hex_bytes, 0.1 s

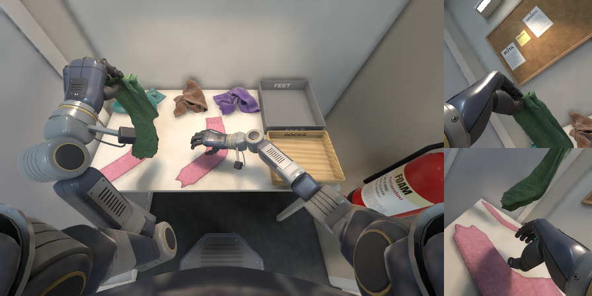R -89 643 392, -56 82 11, -80 -57 17, 50, tips 15 14 125, 21 79 126, 4 79 125, -13 80 122, -27 82 110. L -249 277 369, -1 57 82, 0 82 -57, 1, tips 14 -36 125, 20 -52 126, 3 -52 127, -13 -47 122, -28 -49 109. Base. Head 0 58. Camera 1508, 0 85 53, 100 0 0

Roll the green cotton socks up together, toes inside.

8008008008008008007A6800800800800800800800800800800800800800800800800800800800800800FFF800800800800800800800800800800800800800800800800800800800800
